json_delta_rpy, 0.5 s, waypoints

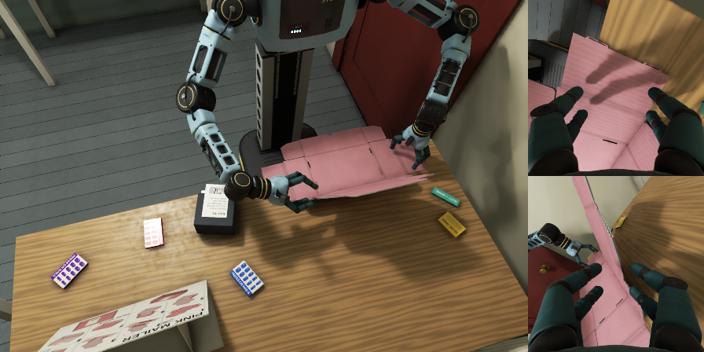R 550 -123 141, 15 92 -37, 65 -37 -66, 37, tips 19 -26 131, 19 27 131, -19 27 131, -19 -27 131. L 438 288 33, 0 0 -100, 93 37 0, 86, tips 19 50 131, 19 -52 132, -19 -50 132, -19 53 131. Base. Camera 1014 -392 1140, -48 13 -87, 26 97 0

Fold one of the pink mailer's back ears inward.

{"right": {"position": {"x": 6.1, "y": -34.4, "z": -20.2}, "rotation": {"roll": -17.4, "pitch": -27.5, "yaw": 20.8}, "grip": 0.09, "thumb": {"thumb_x": 0.0, "thumb_y": 12.7, "thumb_z": -1.2}, "index": {"index_x": 0.0, "index_y": -14.9, "index_z": -1.7}, "middle": {"middle_x": 0.0, "middle_y": -10.0, "middle_z": -1.2}, "ring": {"ring_x": 0.0, "ring_y": 15.3, "ring_z": -1.7}}, "left": {"position": {"x": 0.2, "y": -75.9, "z": 1.6}, "rotation": {"roll": 0.2, "pitch": 0.1, "yaw": 39.1}, "grip": 0.76, "thumb": {"thumb_x": 0.1, "thumb_y": 1.2, "thumb_z": 0.2}, "index": {"index_x": 0.0, "index_y": 1.3, "index_z": -0.8}, "middle": {"middle_x": 0.0, "middle_y": -0.5, "middle_z": -0.5}, "ring": {"ring_x": 0.0, "ring_y": -1.5, "ring_z": 0.0}}, "base": {"forward": -0.6, "left": 0.0, "turn_left": 0.0}}
